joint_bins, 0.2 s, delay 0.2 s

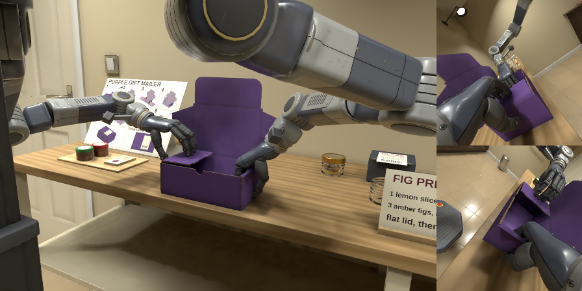R joints 44 71 -100 82 103 -57 -61, 465 -108 20, 0 -4 -100, 0 100 -4, 4, tips 15 39 121, 21 58 123, 5 59 123, -12 59 121, -27 62 109. L joints 56 50 -78 78 114 -74 -81, 462 107 86, 1 -50 -87, -2 87 -50, 55, tips 15 -12 124, 21 -82 125, 4 -82 125, -12 -83 122, -28 -84 110. Torso joints 634. Base. Camera -258 -387 329, 86 45 -23, 46 -89 2

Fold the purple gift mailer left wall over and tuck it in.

128 128 128 128 128 128 128 0 128 128 128 128 128 128 128 128 128 128 128 128 128 128 128 123 135 124 132 117 131 142 131 128 124 128 128 131 128 129 128 128 128 133 128 128 132 128 128 128 128 128
